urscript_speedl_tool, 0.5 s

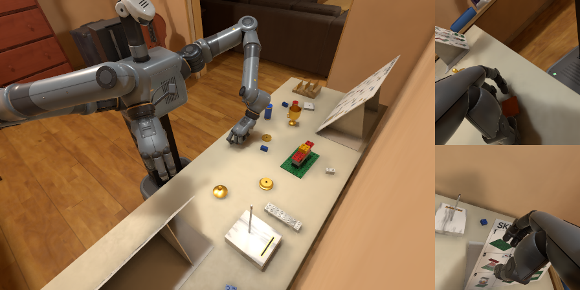R -162 446 384, 1 100 -1, 34 -1 -94, 44, tips 17 17 123, 26 77 124, 6 77 125, -13 40 66. L 58 746 769, -1 100 1, 76 0 65, 27, tips 18 -17 108, 27 -76 109, 6 -44 75, -13 -40 67. Base. Camera 1512, -4 70 71, 100 6 0

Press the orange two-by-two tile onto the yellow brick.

speedl(in_tool([0.000, 0.000, 0.000, 0.00, 0.00, 0.00]), a=5) # right
rq_move(138) # right
set_thumb([0.000, 0.000, 0.000]) # right
set_index([0.000, 0.000, 0.000]) # right
set_middle([0.000, 0.000, 0.000]) # right
set_ring([0.000, 0.000, 0.000]) # right
speedl(in_tool([0.000, 0.000, 0.016, 0.00, 0.00, 0.00]), a=5) # left
rq_move(197) # left
set_thumb([0.000, -0.008, 0.000]) # left
set_index([0.001, 0.007, 0.000]) # left
set_middle([0.000, 0.000, 0.000]) # left
set_ring([0.000, 0.000, 0.000]) # left
set_base([0.000, 0.000, 0.000])
